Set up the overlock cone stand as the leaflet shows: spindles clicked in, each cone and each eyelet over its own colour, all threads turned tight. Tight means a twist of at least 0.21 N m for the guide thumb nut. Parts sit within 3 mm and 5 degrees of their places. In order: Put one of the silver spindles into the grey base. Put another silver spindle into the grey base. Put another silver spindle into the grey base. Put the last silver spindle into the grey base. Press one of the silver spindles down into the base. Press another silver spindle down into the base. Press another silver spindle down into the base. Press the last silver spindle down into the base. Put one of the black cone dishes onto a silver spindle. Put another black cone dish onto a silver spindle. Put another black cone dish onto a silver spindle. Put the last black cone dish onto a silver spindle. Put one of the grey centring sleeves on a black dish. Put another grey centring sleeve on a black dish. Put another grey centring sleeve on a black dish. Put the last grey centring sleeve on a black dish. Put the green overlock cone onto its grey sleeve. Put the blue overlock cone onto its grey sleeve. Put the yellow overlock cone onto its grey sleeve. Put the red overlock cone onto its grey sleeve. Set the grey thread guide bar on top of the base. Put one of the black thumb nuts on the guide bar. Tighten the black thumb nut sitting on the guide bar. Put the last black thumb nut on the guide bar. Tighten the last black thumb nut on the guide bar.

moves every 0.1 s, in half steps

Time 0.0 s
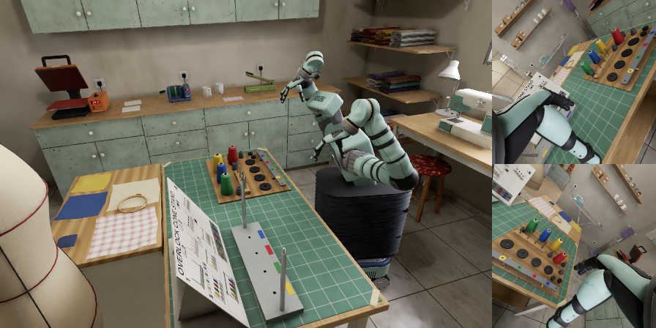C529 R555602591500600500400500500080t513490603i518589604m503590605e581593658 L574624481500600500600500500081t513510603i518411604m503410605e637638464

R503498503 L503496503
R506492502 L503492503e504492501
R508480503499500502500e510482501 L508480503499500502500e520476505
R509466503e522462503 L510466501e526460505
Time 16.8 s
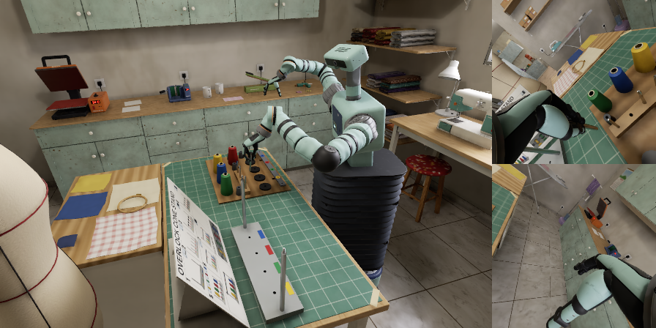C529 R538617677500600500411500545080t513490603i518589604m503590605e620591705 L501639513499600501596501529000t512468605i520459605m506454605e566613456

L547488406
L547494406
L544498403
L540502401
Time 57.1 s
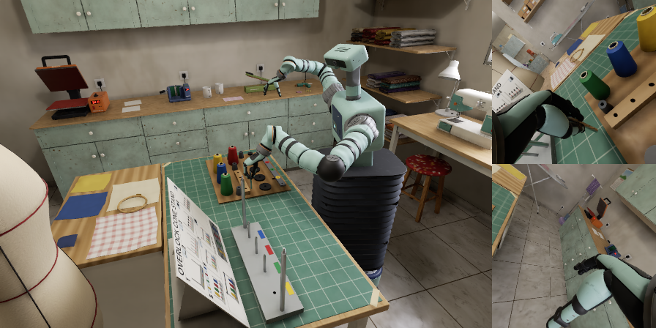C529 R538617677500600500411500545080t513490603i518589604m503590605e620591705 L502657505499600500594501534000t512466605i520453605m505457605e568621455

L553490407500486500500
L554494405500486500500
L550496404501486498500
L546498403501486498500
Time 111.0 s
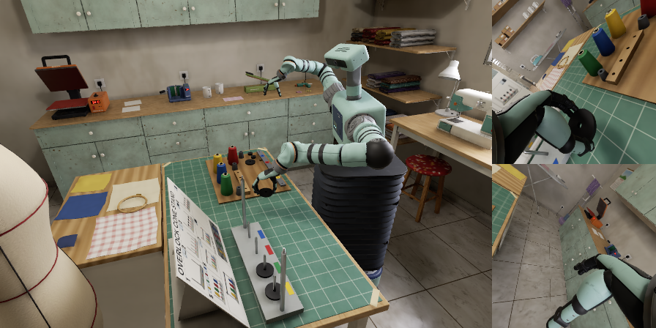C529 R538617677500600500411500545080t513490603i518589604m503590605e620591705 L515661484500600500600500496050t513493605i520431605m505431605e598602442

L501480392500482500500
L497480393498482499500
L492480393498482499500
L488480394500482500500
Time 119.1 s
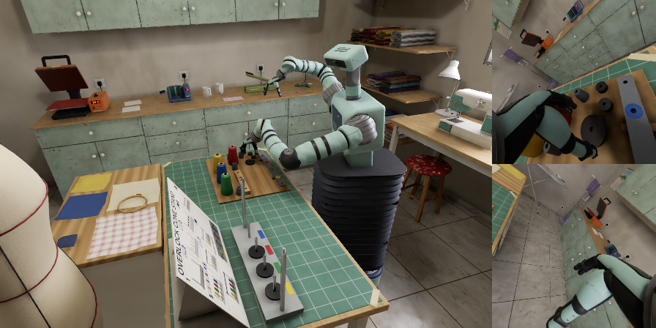C529 R538617677500600500411500545080t513490603i518589604m503590605e620591705 L500672588500600499581499442066t513500605i520421605m505422605e543637504

L500502500
hold
hold
hold
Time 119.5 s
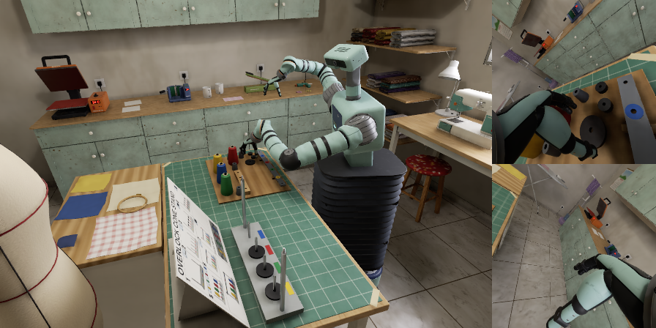C529 R538617677500600500411500545080t513490603i518589604m503590605e620591705 L500673588500600499581500442066t513500605i520421605m505422605e543637504

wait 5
L501498496
hold
hold
hold
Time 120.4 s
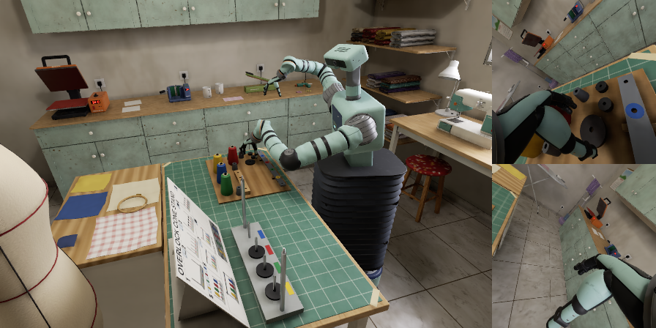C529 R538617677500600500411500545080t513490603i518589604m503590605e620591705 L500673588500600500582500442066t513500605i520421605m505422605e543638504

L503510497502502501500
L503524497
L503530497
L503532497
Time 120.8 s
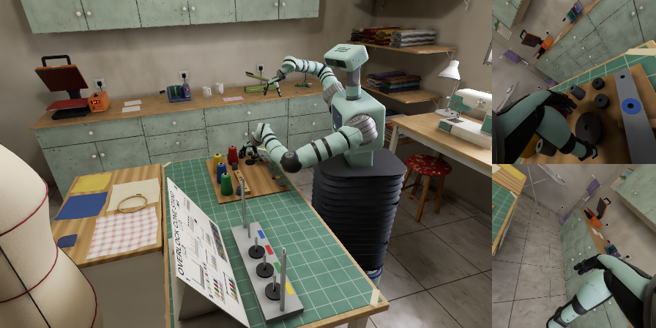C529 R538617677500600500411500545080t513490603i518589604m503590605e620591705 L500677588500600500581500441066t513500605i520421605m505422605e544641503

L502526499
L502516499
hold
hold
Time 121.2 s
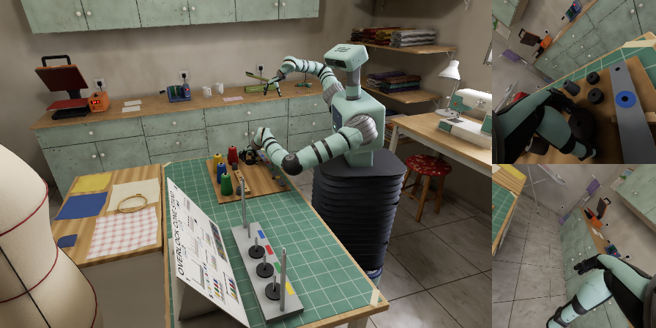C529 R538617677500600500411500545080t513490603i518589604m503590605e620591705 L500682587500600500581500441066t513500605i520421605m505422605e545643504

L501498498t500497500i500504500m500503500
Lt500495500i500506500m500505500
Li500507500
Lt500495500i500506500m500505500
Lt500495500i500506500m500505500
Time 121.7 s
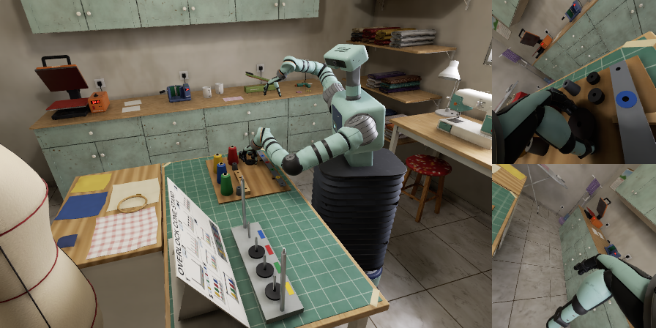C529 R538617677500600500411500545080t513490603i518589604m503590605e620591705 L500682587500600500581500441057t513496605i520428605m505425605e545643504

Lt500495500i500506500m500505500
Lt500501500i500501500m500505500
Lt500501500m500505500
Lm500505500
Lm500502500
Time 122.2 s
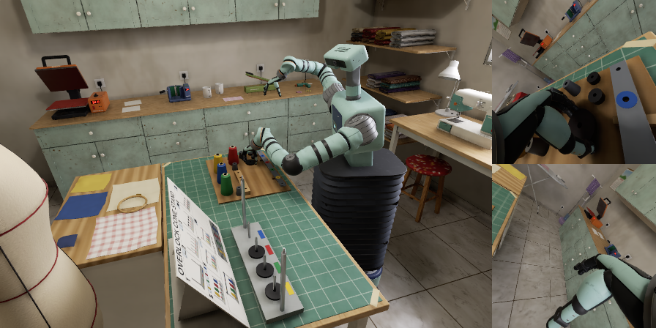C529 R538617677500600500411500545080t513490603i518589604m503590605e620591705 L500682587500600500581500441052t513496604i520430605m505431605e545643504

Lt500495500i499502500
Lt500490500i499504500m500503499
Lt500487500i499506500m500505499
hold
Li500506500m500506499
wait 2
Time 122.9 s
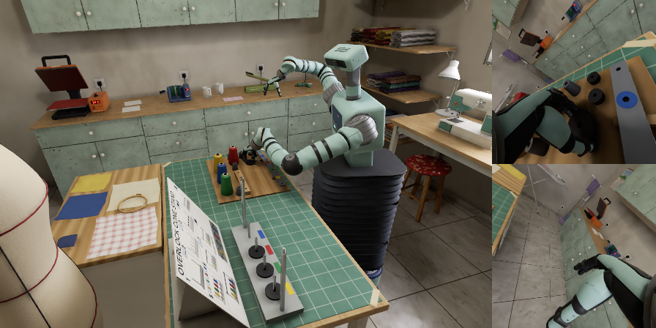C529 R538617677500600500411500545080t513490603i518589604m503590605e620591705 L500682587500600500581500441050t513494605i520432605m505432605e545643504

L503478489
L503460476500498500500
L504448451500494500500
L505440426500490500500
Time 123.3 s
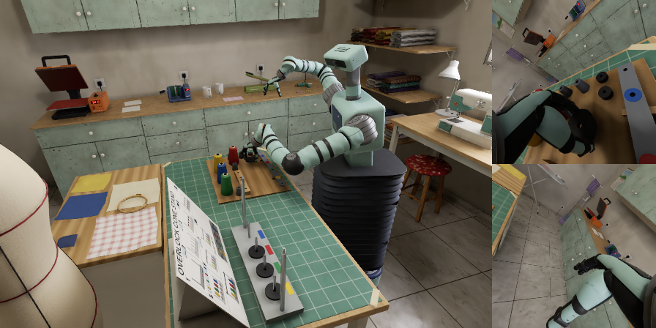C529 R538617677500600500411500545080t513490603i518589604m503590605e620591705 L501674580500600500583501444050t513494605i520432605m505432605e545640498

L508440411500488500500
L507442406500486500500
L507446406498484499500
L506446404498484499500
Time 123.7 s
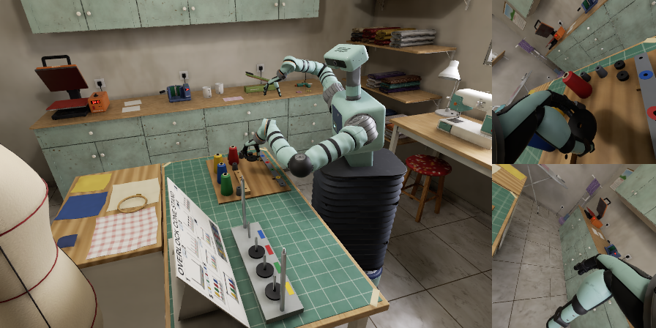C529 R538617677500600500411500545080t513490603i518589604m503590605e620591705 L502662560499600500588501453050t513494605i520432605m505432605e549632482

L506446404501484498500
L506448404501484498500
L507450402498484499500
L507450402498482499500
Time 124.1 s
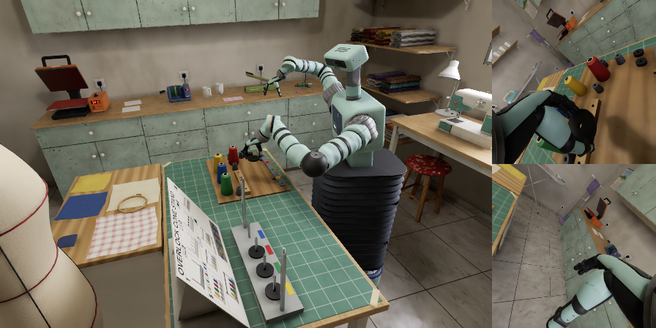C529 R538617677500600500411500545080t513490603i518589604m503590605e620591705 L504651539499600500593501464050t513494605i520432605m505432605e557623466

L507450402500480500500t501488499
L507450402501482498500
L507450402499482498500
L506450404498480499500
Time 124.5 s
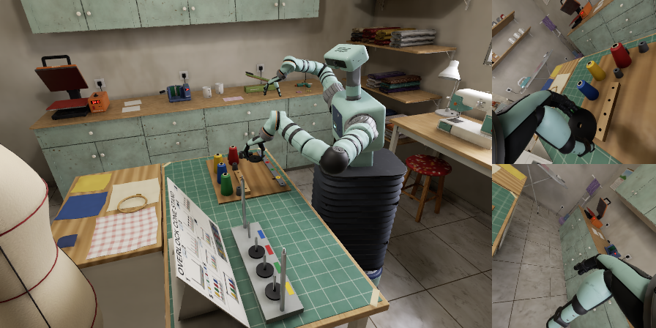C529 R538617677500600500411500545080t513490603i518589604m503590605e620591705 L506641517500600500598500478049t513494604i520432605m505432605e570613454

L505452406500480500500
L506454404500482500500
L504452403498482499500
L504452403498480499500
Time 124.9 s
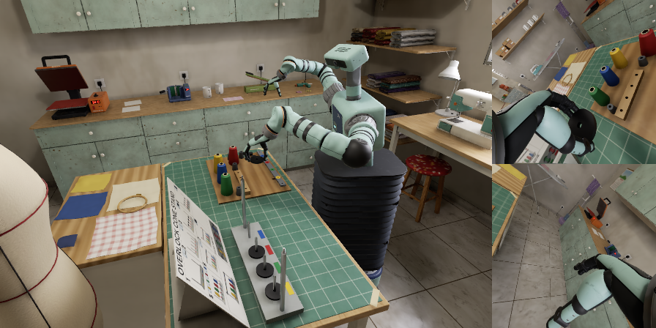C529 R538617677500600500411500545080t513490603i518589604m503590605e620591705 L507631496500600500600500493049t513494604i520432605m505432605e584603447

L504454403500480500500
L502454404500482500500
L500454404498482499500
L498456403498482499500
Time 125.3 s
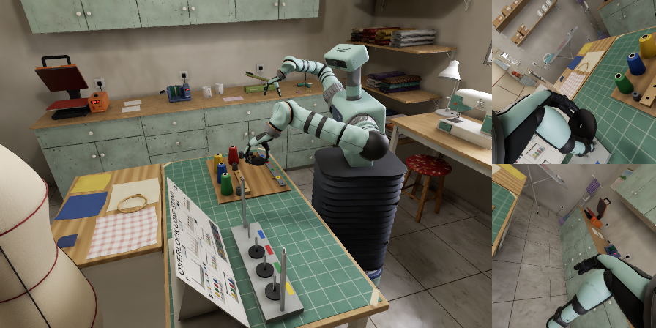C529 R538617677500600500411500545080t513490603i518589604m503590605e620591705 L507621475500600500600500507049t513494604i520432605m505432605e595596444

L496458403498482499500
L491460403499484502500
L483468409499486502500
L477482422498488499500
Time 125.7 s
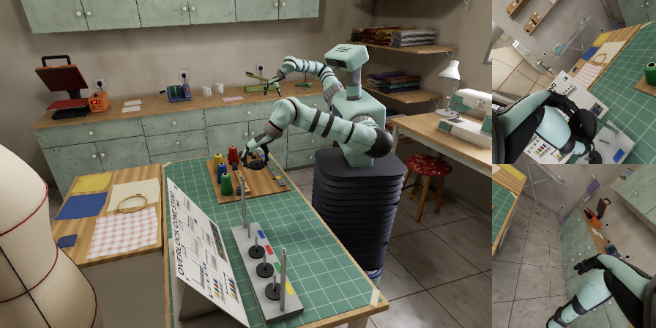C529 R538617677500600500411500545080t513490603i518589604m503590605e620591705 L505614454500600501598500518049t513494604i520432605m505432605e597594444

L472510439498488499500
L470540453498490501500
L474570467498492501500
L484592478499494502500
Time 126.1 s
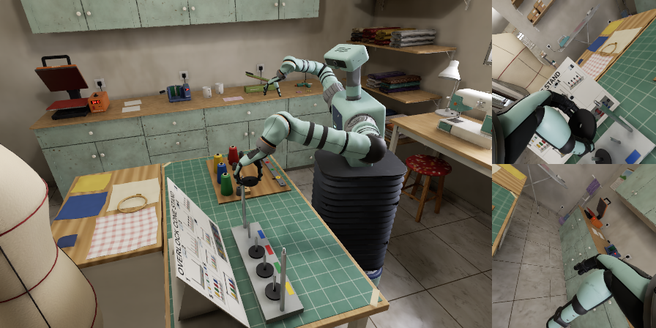C529 R537617677500600500411500545080t513490603i518589604m503590605e620591705 L499622444500600500597500525049t513494604i520432605m505432605e593598444

L489600486499494502500
L494602492
L497602495500496500500
L499594498
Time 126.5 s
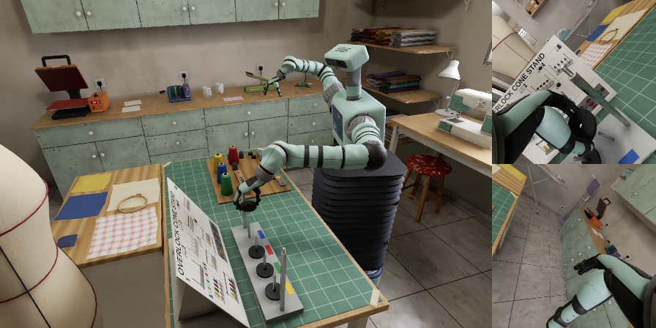C529 R538617676500600500411500545080t513490603i518589604m503590605e620591705 L497648442500600500596500528049t513494604i520432605m505432605e594604443

L502574501
L502548501
L502522501
L504504501500498500500
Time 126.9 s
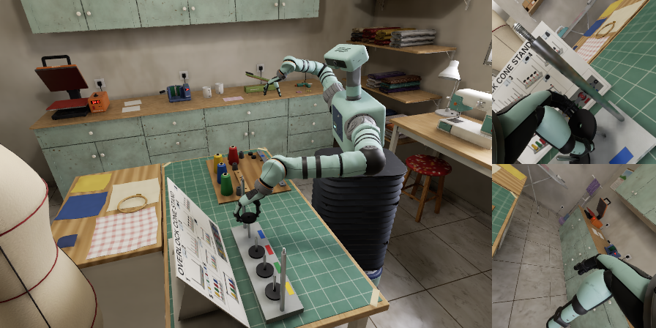C529 R538617676500600501411500545080t513490603i518589604m503590605e620591705 L497658442500600500596500529049t513494604i520432605m505432605e593608442

hold
hold
hold
hold
L502496501
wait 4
L501496502
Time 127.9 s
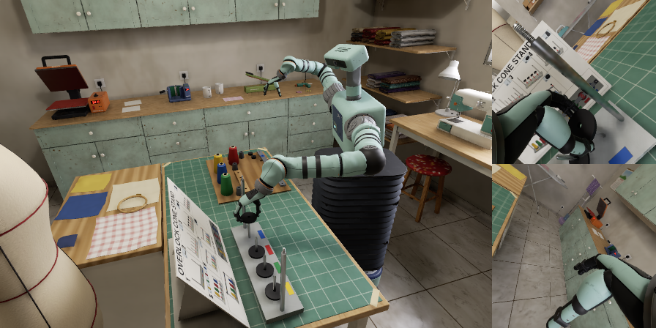C529 R538617676500600501411500545080t513490603i518589604m503590605e620591705 L497658442500600500596500529049t513494604i520432605m505432605e593608442

hold
hold
L504496501
hold
L502498501
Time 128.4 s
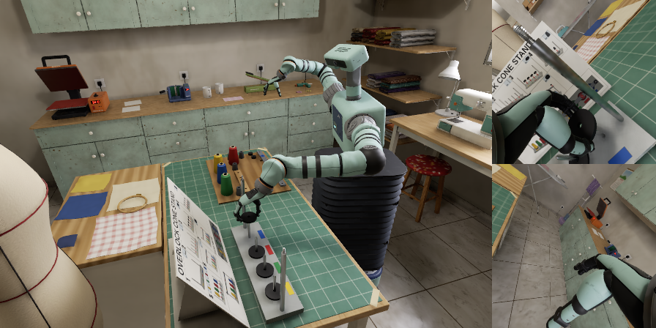C529 R538617676500600501411500545080t513490603i518589604m503590605e620591705 L497658442500600500596500529049t513494604i520432605m505432605e594607442

L501506498
L501514496501500502500
L502520499
L502526501
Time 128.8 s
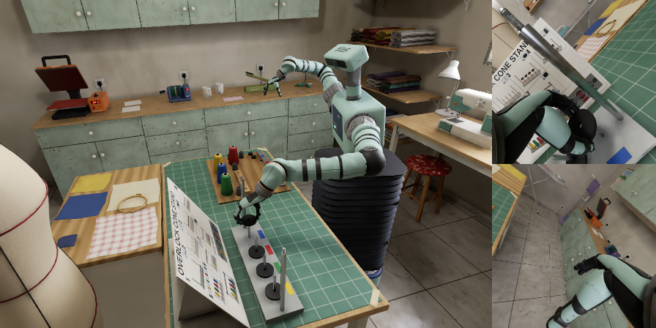C529 R538617677500600500411500545080t513490603i518589604m503590605e620591705 L497660441499600501596501529049t513494604i520432605m505432605e594609442

L502538501
L502552501
L502556501
L502552501
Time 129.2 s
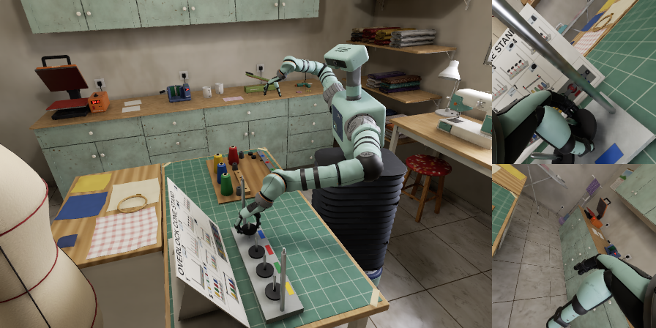C529 R538617677500600500411500545080t513490603i518589604m503590605e620591705 L497671441499600501596501529049t513494604i520432605m505432605e592614442

L502536501
L504522501t500491500i499505500m500504500
Lt500497500i500502500m500501500
L502500501t500501500i500499500m500499500
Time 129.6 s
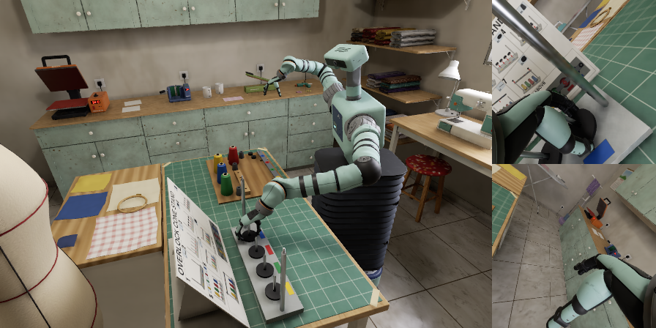C529 R538617676500600501411500545080t513490603i518589604m503590605e620591705 L497679441499600501596501529050t513494604i520431606m505432606e592617443

Lt500501500i500499500
L501496502t500502500i500498500m500498500
Lt500502500i500497500m500497500
L502496501t500505500i500494500m500493500
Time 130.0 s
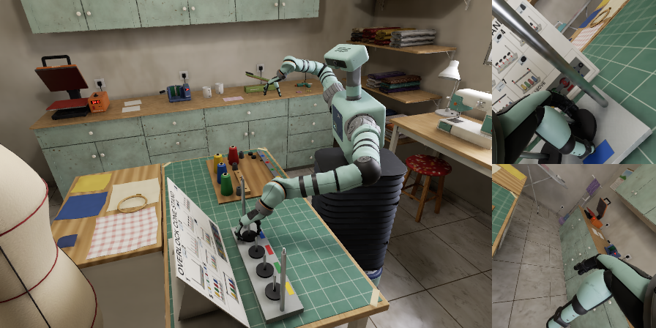C529 R538617676500600501411500545080t513490603i518589604m503590605e620591705 L497679442499600501596501529055t513496604i520429606m505429606e592617443

Lt500503500
Lt500501500
hold
Lt500499500
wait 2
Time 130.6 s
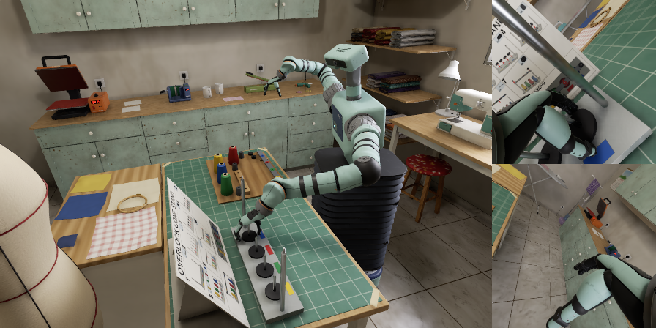C529 R538617676500600501411500545080t513490603i518589604m503590605e620591705 L497679441499600501596501529062t513498604i520424606m505423606e592617443

L502476501498500499500
L503452503t500497500i500502500m500503500
L512426508t500491500i500507500m500508500
L521408513t500488500i500511500m500512500
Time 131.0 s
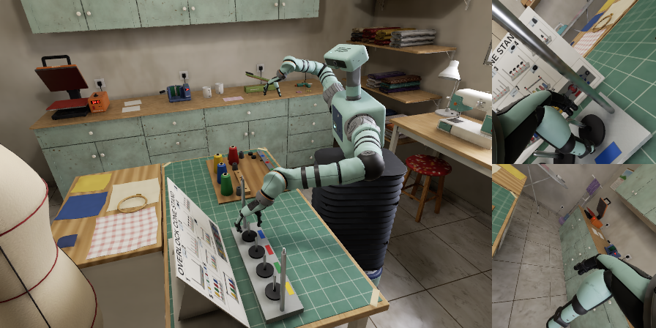C529 R537617676500600501411500545080t513490603i518589604m503590605e620591705 L498667442499600500596501529052t513493605i520428606m505428606e593612442

L537408522t500496500i500501500m500501500
L557422534i499500500m500501500
L572444545t500497500i500503500m500503500
L582468554i500504500m500505499
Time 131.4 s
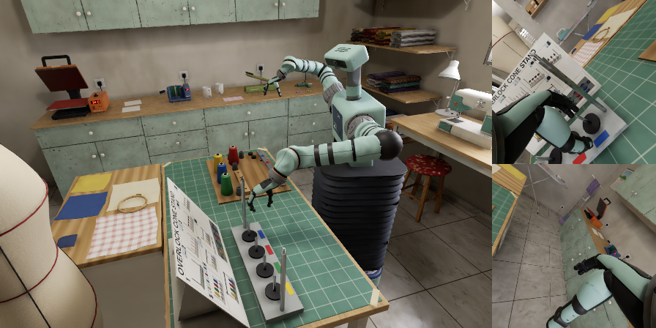C529 R538617676500600501411500545080t513490603i518589604m503590605e620591705 L511653451498600499596502529044t513489605i520432606m505433606e604595443

L580490566t500499500i500501500m500502500
L571504576t500499500i500501500m500501500
L549508588t500496500i500503500m500503500
L526510600t500498500i500502500m500501500
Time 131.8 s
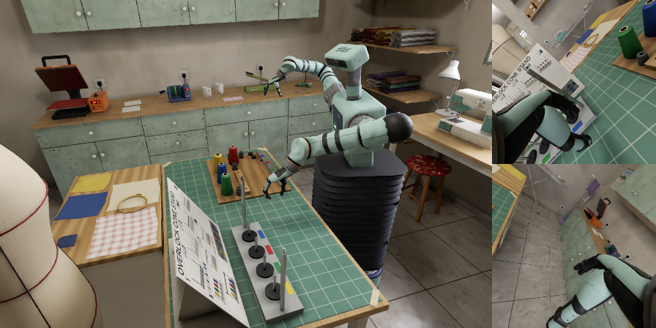C529 R538617677500600500411500545080t513490603i518589604m503590605e620591705 L523653469499600499596501529038t513486605i520435606m505436605e610583446

L506510604501502496500t500497499i500502499m500502499
L490508602t500501500m500499500
L480508601502500501500e407622495
L474506601i500499500e397608517
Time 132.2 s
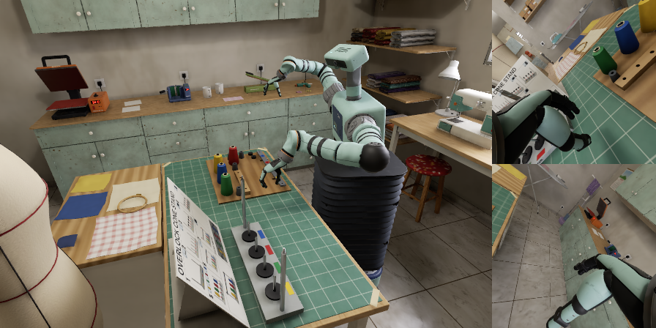C529 R538617676500600501411500545080t513490603i518589604m503590605e620591705 L520656492500600501596500529037t513486604i520436605m505435605e596605442

L468504599
L466504598
L462506597
L458506596
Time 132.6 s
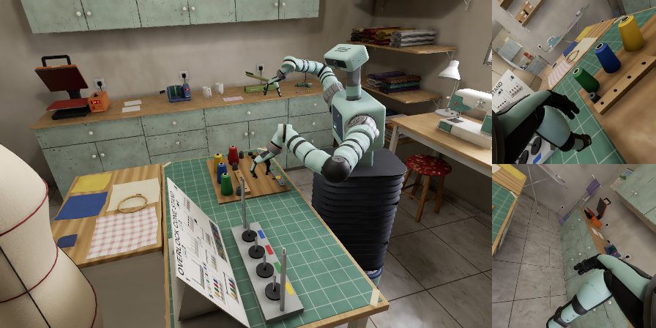C529 R538617677500600501411500545080t513490603i518589604m503590605e620591705 L510658513500600500596500529038t513486605i520435605m505435605e572621453

L457506596
L457504594
L456504591
L456508591
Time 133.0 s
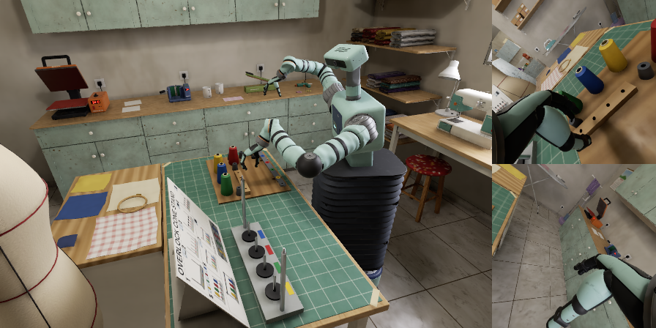C529 R538617677500600501411500545080t513490603i518589604m503590605e620591705 L499659534500600500596500529038t513486605i520435605m505435605e554626471

L456508591
L456508591
L454512591
L455514589
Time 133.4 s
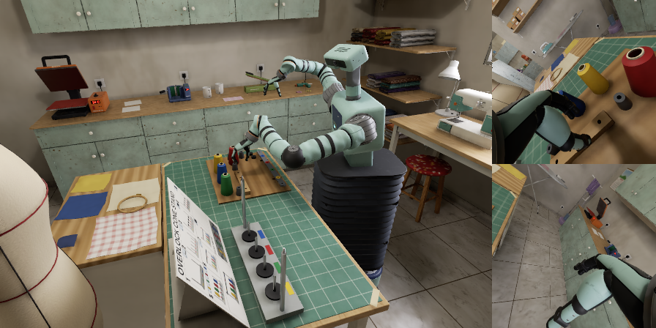C529 R538617677500600500411500545080t513490603i518589604m503590605e620591705 L490662553500600499596500529038t513486605i520435605m505435605e543628492

L457518587
L461522580
L471524556
L482522532
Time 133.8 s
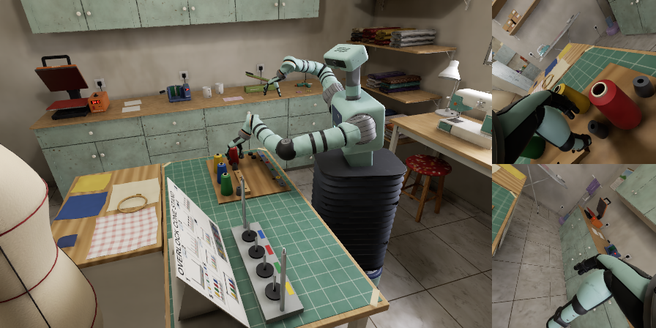C529 R538617677500600500411500545080t513490603i518589604m503590605e620591705 L481666570500600499596500529038t513486605i520435605m505435605e540629511

L491514510
hold
hold
L503498497500500500500
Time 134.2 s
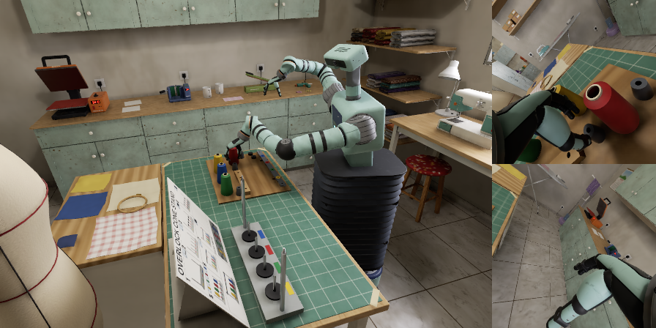C529 R538617677500600500411500545080t513490603i518589604m503590605e620591705 L479668572500600500596500529038t513486605i520435605m505435605e540630513

hold
hold
hold
hold
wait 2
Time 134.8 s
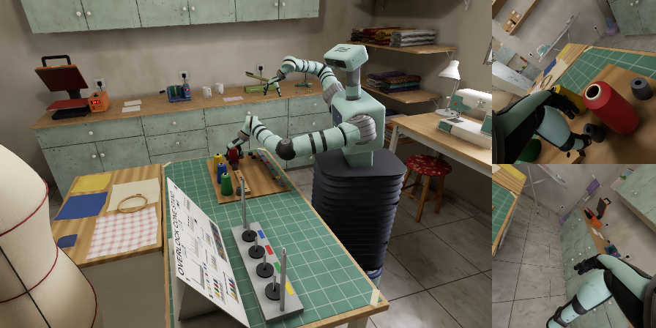C529 R538617677500600500411500545080t513490603i518589604m503590605e620591705 L479669572500600500596500529038t513486605i520435605m505435605e540630513

hold
L501498496
hold
L503496497
L503496497
hold
L503504497
L505516497
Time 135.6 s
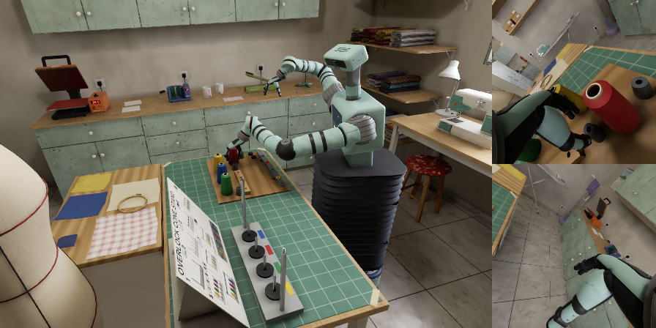C529 R538617677500600500411500545080t513490603i518589604m503590605e620591705 L479669571500600500596500529038t513486605i520435605m505435605e540631513

L507526498
L505532497
L503530497
L503520497
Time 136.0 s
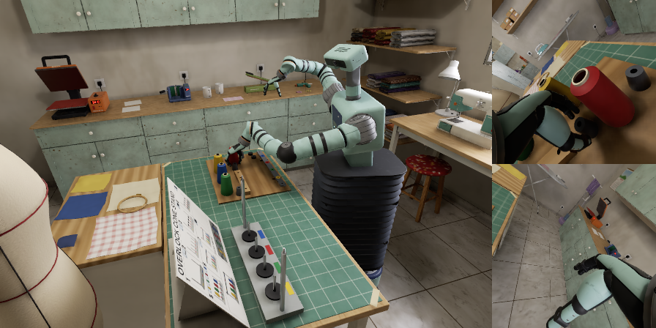C529 R538617677500600500411500545080t513490603i518589604m503590605e620591705 L480676571500600500596500529038t513486605i520435605m505435605e541634513

L502510499
L502502499
hold
Lt500497500i500502500m500503500
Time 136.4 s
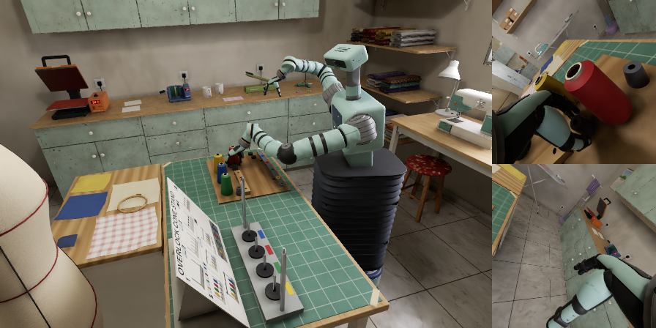C529 R538617677500600500411500545080t513490603i518589604m503590605e620591705 L480678571500600500596500529038t513486605i520435605m505435605e541635513

Lt500491500i500508500m500509500
Lt500489500i500511500m500511500
Lt500497499i500501500m500501499
Lt500493499i500502500m500503499
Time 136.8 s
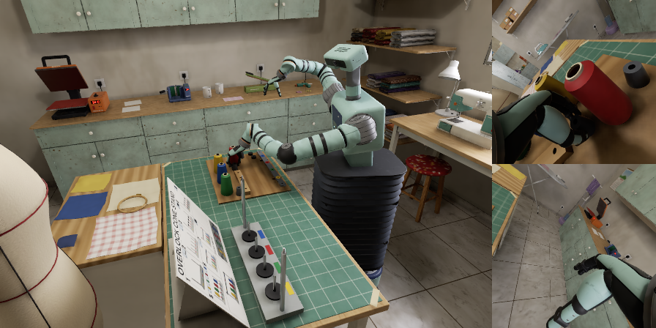C529 R538617677500600500411500545080t513490603i518589604m503590605e620591705 L480678571500600500596500529024t513479604i520442605m505442605e541635513

Lt501490497i499503499m500504498
Lt501490498i499505499
Li499505499m500505499
Lt500494498i500504499m500504499
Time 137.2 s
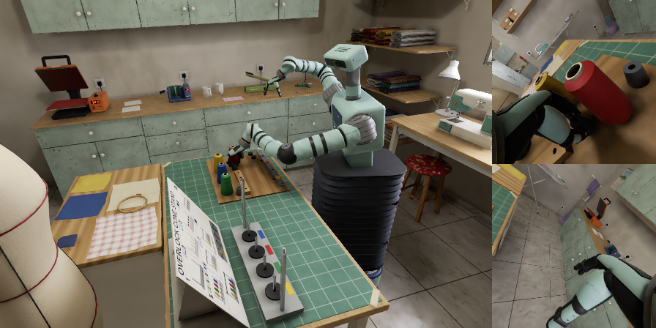C529 R538617677500600500411500545080t513490603i518589604m503590605e620591705 L480678571500600500596500529020t513476604i520443605m505444605e541635513

Lt500495499m500503499
Li500503499
L503494497
L504478493i499503500
